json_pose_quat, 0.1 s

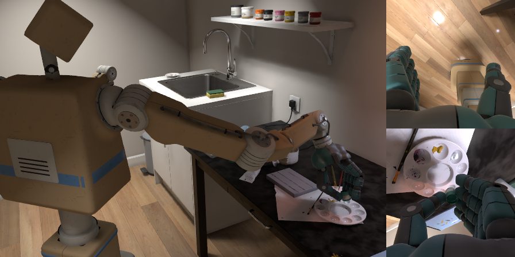R 401 -822 841, -17 -44 -88, 39 -85 35, 17, tips 0 -22 179, 43 21 183, 14 21 183, -14 21 183, -43 21 183. L 654 242 907, 0 0 -100, 0 -100 0, 156, tips 0 97 180, 43 -93 183, 14 -93 183, -14 -93 183, -43 -93 183. Camera -755 -709 1525, 87 33 -37, 33 -94 -5
{"right": {"position": [0.401, -0.822, 0.841], "rotation": [0.205, 0.954, 0.178, -0.125], "gripper": 0.017, "thumb": [0.000, -0.022, 0.179], "index": [0.043, 0.021, 0.183], "middle": [0.014, 0.021, 0.183], "ring": [-0.014, 0.021, 0.183], "little": [-0.043, 0.021, 0.183]}, "left": {"position": [0.654, 0.242, 0.907], "rotation": [0.002, -1.000, 0.000, 0.001], "gripper": 0.156, "thumb": [0.000, 0.097, 0.180], "index": [0.043, -0.093, 0.183], "middle": [0.014, -0.093, 0.183], "ring": [-0.014, -0.093, 0.183], "little": [-0.043, -0.093, 0.183]}}

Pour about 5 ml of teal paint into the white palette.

{"right": {"position": [0.401, -0.821, 0.834], "rotation": [0.250, 0.938, 0.177, -0.162], "gripper": 0.003, "thumb": [0.000, -0.014, 0.176], "index": [0.043, 0.017, 0.182], "middle": [0.014, 0.017, 0.182], "ring": [-0.014, 0.017, 0.182], "little": [-0.043, 0.017, 0.182]}, "left": {"rotation": [0.001, -1.000, 0.000, 0.001]}}
